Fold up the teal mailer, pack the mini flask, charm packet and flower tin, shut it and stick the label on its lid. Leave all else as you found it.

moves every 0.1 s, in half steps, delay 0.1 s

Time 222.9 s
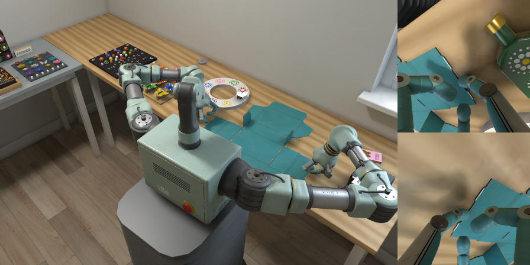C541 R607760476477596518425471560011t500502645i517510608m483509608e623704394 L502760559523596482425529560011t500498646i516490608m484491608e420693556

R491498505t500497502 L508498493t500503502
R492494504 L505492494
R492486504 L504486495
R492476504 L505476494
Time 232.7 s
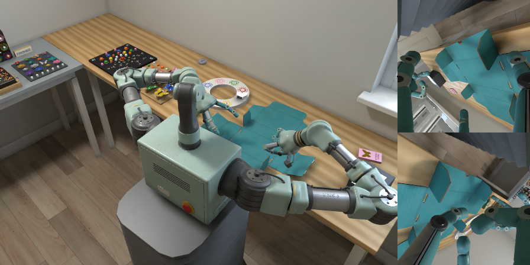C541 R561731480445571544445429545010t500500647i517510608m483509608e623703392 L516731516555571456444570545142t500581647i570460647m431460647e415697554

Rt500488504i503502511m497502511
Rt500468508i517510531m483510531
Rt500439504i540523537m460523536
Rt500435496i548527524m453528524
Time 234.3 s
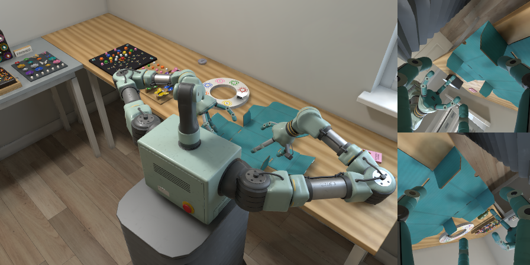C541 R559731488454581536420445522123t500429648i559534649m441534649e623700410 L517730512557566451473572564108t500565647i552470647m447469647e414699554

R485500545504454462500 L500494474521538463500t500492500i490506500m510506500
R487502546503452464500 L500494474521536463500t500492500i490506500m510506500
R487502546501450463500 L501494473522536462500t500491500i495503500m510505500
R487502546500448464500m498501499 L500494474524536463500t500491500i496502500m504502500
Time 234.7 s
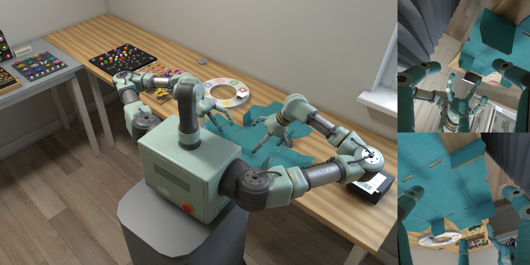C541 R557732497467591526406468493132t500425647i564537647m436537647e619694430 L517729507559559445508563577081t500554647i539478647m460477647e413702553

R485500545499448466500 L500494474525536461500t500492500i496502500m504502500
R485502545496448469500 L500498477524534463500t500497500i499501500m501501500
R485500545495448471500 L500504480524532460500t500494499i490506498m511506498
R488502544492448471500e451486581 L500512487522532459500t500497500i499501500m501501500
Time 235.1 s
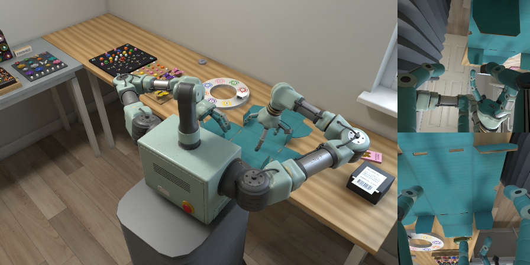C541 R555733505479596516408486463134t500425646i565537647m435537647e612689446 L517728503560554441537546580070t500546647i536479647m464479647e413705553

R488504541492448471500 L499518492523532457500t500495500
R490512533490446474500 L500522497525530459500
R491522524489448476500 L500522497525530459500
R496532512489456481500 L501524498525528459500t500499500
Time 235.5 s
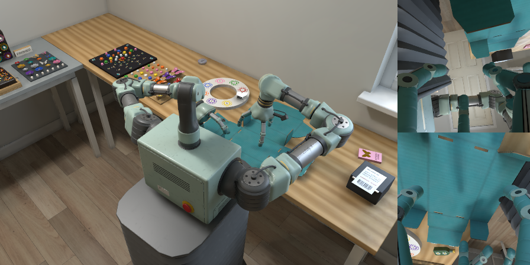C541 R553735512492600505423497436134t500425646i565537647m435537647e603687458 L517732502561547437561523576064t500541647i534481647m466480647e412710551

R498540503491466485500 L502524497523528457500
R498544499 L501524498522524459500
R500544497 L500522497521522463500
R500544497501498498500 L500522497514514475500
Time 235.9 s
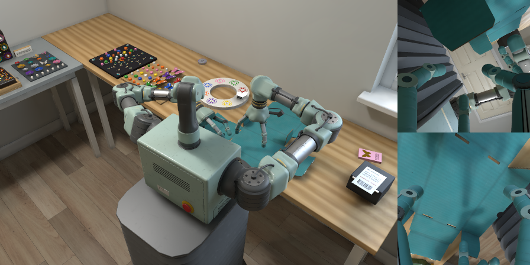C541 R553741513499600500437499423134t500425646i565537647m435537647e600690462 L517735502562541433574499567064t500540647i535480647m465480647e411715550

R500544497 L500522497
R501544498 L501524496502502497500
R500544497 L500522497
R501538496 L500518497
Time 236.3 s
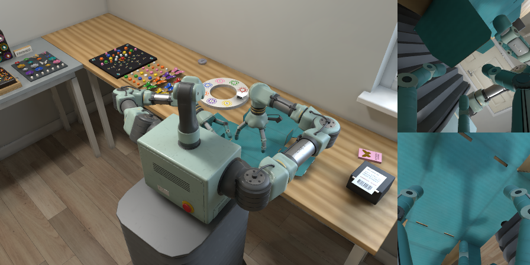C541 R553750513500600500437500422134t500425646i565537647m435537647e600698462 L517740502562539432577487562064t500540647i535480647m465480647e411718549

R501528496 L500514497
R500514497
R500504497
hold
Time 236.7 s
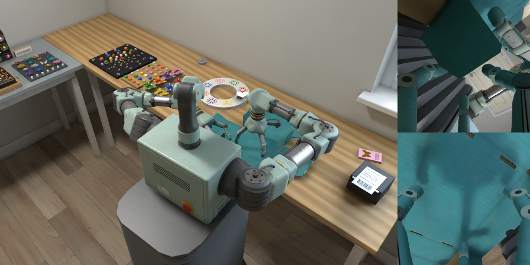C541 R553755513500600500437500422134t500425646i565537647m435537647e600701461 L517743502562539432577487562064t500540647i535480647m465480647e410719549

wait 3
R502496497e500508500 L501496498
Re500510500 Le506498502
hold
hold
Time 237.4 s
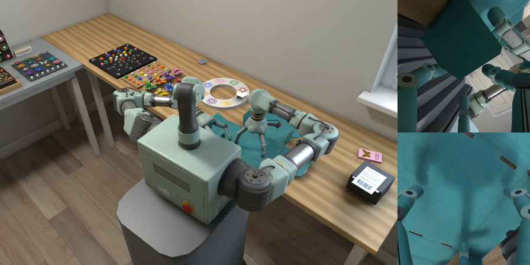C541 R553755513500600500437500422134t500425646i565537647m435537647e600702461 L517743502562539432577487562064t500540647i535480647m465480647e411719549

hold
L501498496
R500500497
R500510497 L502504497
R500522497 L504510501
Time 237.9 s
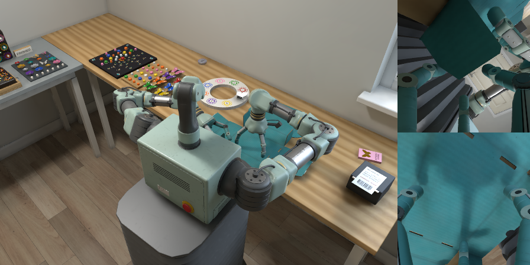C541 R553756513500600500437500422134t500425646i565537647m435537647e600703461 L517743502562539432577487562064t500540647i535480647m465480647e411719549

R501532496 L506514502
R501532498 L505514504
R500524497 L506508505
R501520496 L510502510
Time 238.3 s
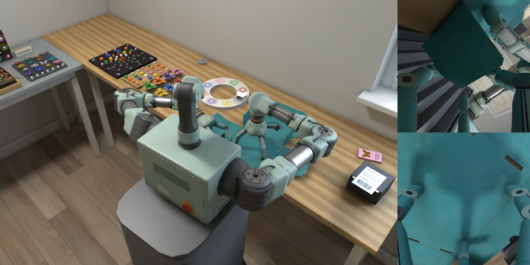C541 R553759513500600500437500422135t500425646i566538646m435538646e600705461 L518745502562539432577487562064t500540647i535480647m465480647e411720549

L513492513498500503500
L516484515495500503500
Ri499500501 L518478516492500507500
Rt500500501m500499501 L518474519491500508500
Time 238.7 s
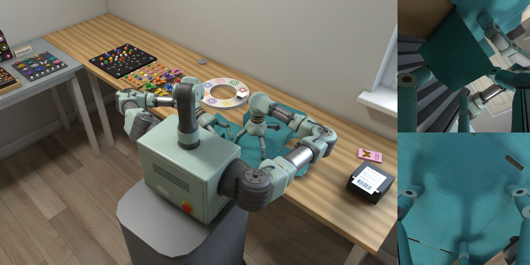C541 R553759513500600500437500422135t500425646i566538646m435538646e600706461 L519744505561539431577489562064t500540647i535480647m465480647e413721550

Ri498499501 L521470524489500511500
L525468527487500510500
L530468533486500512500i499504500
L532470537486500512500
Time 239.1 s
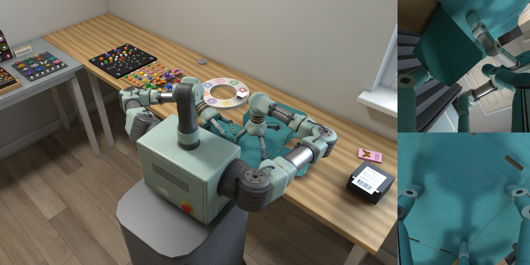C541 R553759513500600500437500422135t500425647i565538646m435538647e600706461 L523739509558537428578500563066t500540647i535475647m465480647e419720552

L535474543486500512500i499507499
L538480545486500512500
Rt500501500 L541488548485500513500i499508499
L541494548485500513500i500508500
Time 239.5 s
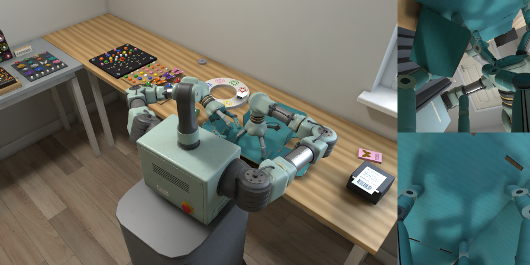C541 R553759513500600500437500422135t500425647i565538646m435538647e600706461 L529735516556534424577513562064t500540647i532476646m465480647e427719554

Ri498499501 L540502549485500513500i502508500
L540508546486500512500i503508500
L536512541487500510500i505508500
R501514496i497498501 L531516535489500507500i507508500
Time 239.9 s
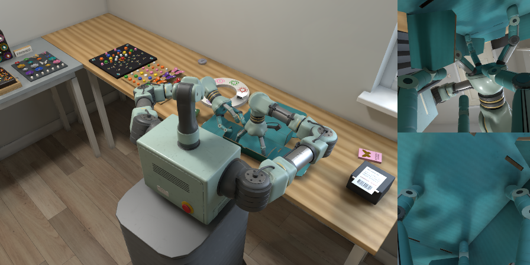C541 R553759513500600500437500422135t500425647i565538646m435538647e600706461 L534735523553531421576524561062t500540647i530479646m465480647e433720556

R501480496499500502500m500498501 L523516526493500505500i508507501
R501442496498502503500 L516516518i509506501
R499404494496502505500
R493390489i501501500m500501500 Li510504500
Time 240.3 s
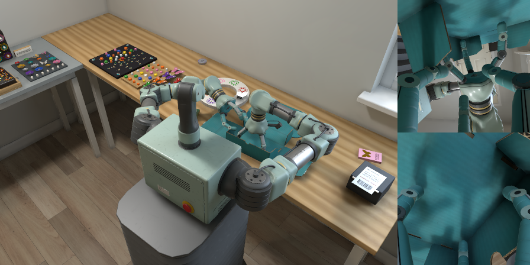C541 R553752513498600499437498422132t500426647i563536647m435536647e601699461 L539737528552529420575530559061t500540647i530481646m465480647e440720556

R483410474495500503500m500501499 Li512505500
R474444462495500503500i502501499 Li513504500
R471494457493500505500m500502499e501502498
R476538463t500499500e505538497 Li514503501
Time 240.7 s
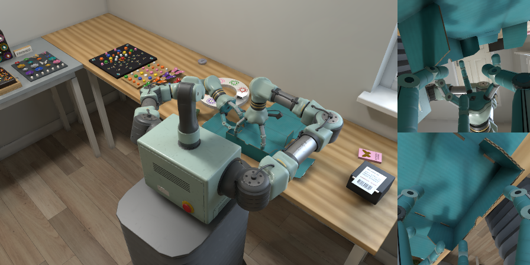C541 R550740509497600496437495423132t500426647i564537647m435536647e601689461 L538737528552530420575530559061t500540647i530482646m465480647e440720556

R488578480495500503500e503576500 Li515503501e501506498
R501596496495500503500 Li516502501
R505586504 Li516502500
R503562502 L502504501500498500500i517502500
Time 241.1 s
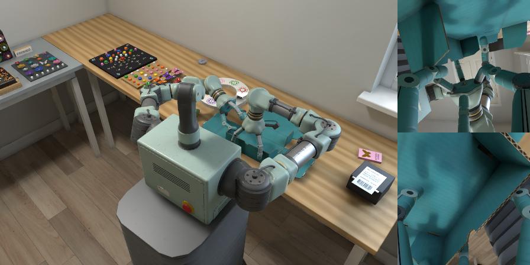C541 R548755506494600493437491423134t500425647i565538646m435537647e601702461 L539737528552530420574530559062t500540647i531481647m465480647e440720556

R500532500 L512480514492482517500
L525456533483464535500i517502500
Ri499499501 L549448561473450547500
Rt500501500i499498501 L568458581468444551500i496498500e533450513
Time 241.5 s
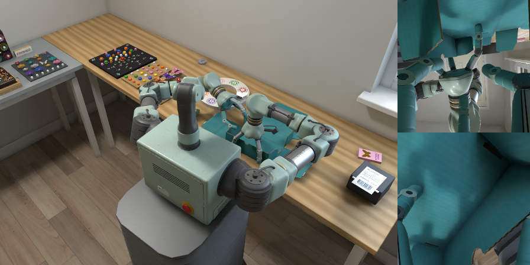C541 R548758506496600495436494423135t500424647i566539646m435538646e601704460 L542731533560532427558546567071t500540647i547483647m465480647e440716557

R502510497496498505500 L578484592463444550500i489497500
R502510497i498497501 L577510593463442547500i489498500
L567546580460442545500i493499500
Ri497497502 L557574567461440540500
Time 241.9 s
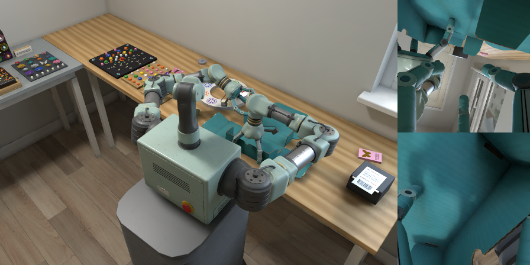C541 R548758506496600495436494423135t500425646i566538646m435538646e601704460 L556732550572537441517573566065t500540647i537480647m465480647e448711559

L540584546464448533500
Rt500501501 L527572531471460523500
L513544515482476514500
Ri498497501
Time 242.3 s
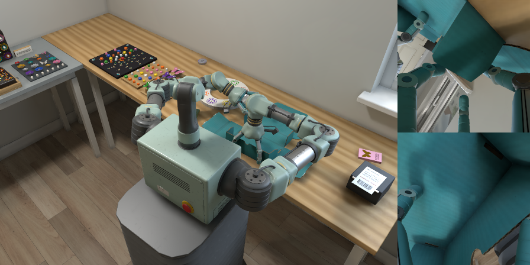C541 R548758506496600496436494423135t500424646i565538647m435538646e601704460 L561744557579539453490584553065t500540647i535480647m465480647e450714558

hold
Rt500502501
hold
L501498496
L500498490500504500500
L499498482500506500500
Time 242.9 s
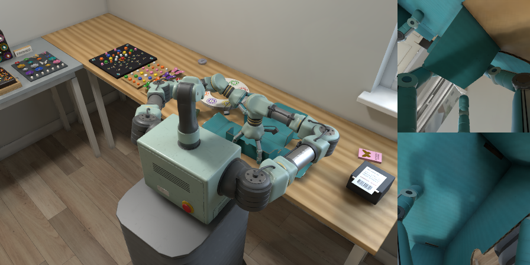C541 R548758506496600496436494423134t500425647i565537647m435538646e601704460 L562746557580540455487585551065t500540647i535480647m465480647e450716558

L496492479504506498500
L492484478505504497500
L486478479508502493500
L483474476509500492500
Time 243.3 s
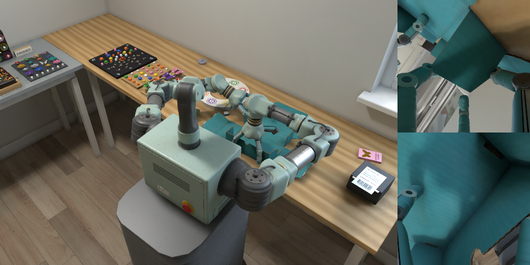C541 R548758506496600496436494423134t500425647i565537647m435538646e601704460 L561744554579539453489584553065t500541647i535480647m465480647e448715558

Rt500502501 L479470471512500491500
L475468467513500490500t500498500
L471468462514500488500
Ri499499500 L468472460513500487500t500496500
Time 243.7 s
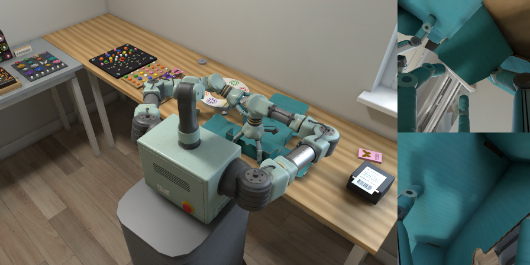C541 R548758506496600496437495423133t500425647i565537647m435538646e601704460 L558740550581538456495580559066t500542647i535480647m465480647e441713558

L466476456514500485500t500496499
Rm499499500 L463480453514502485500t500496499
L458486450515512487500
L453494450514524488500
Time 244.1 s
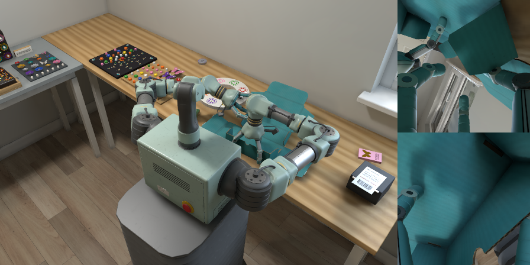C541 R548758506496600496437495422133t500425647i564536647m436538646e601704460 L553736545584535459501575566065t500540647i535480647m465480647e434713557

Rm499498500 L451502452514534488500
Ri500501500 L451508456511538489500t500498500
L459512465510534487500
Ri501501500 L468514473508526486500
